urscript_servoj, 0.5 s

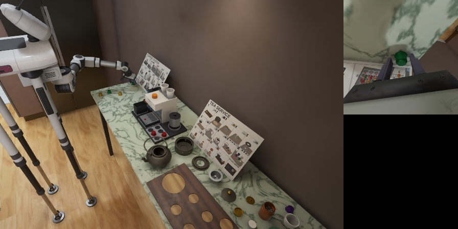R joints -68 93 102 90 108 64 122, 829 265 23, 36 20 -91, -49 87 0, 46. Torso joints 670. Base. Camera 184 -1313 964, 46 64 -62, 83 -55 4
servoj([-1.1811, 1.6166, 1.7793, 1.5727, 1.8834, 1.1108, 2.1305])
rq_move(148)
set_torso([0.670])
set_base([0.000, 0.000, 0.0000])

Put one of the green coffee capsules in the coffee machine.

servoj([-1.1823, 1.6168, 1.7788, 1.5732, 1.8823, 1.1095, 2.1351])
rq_move(201)
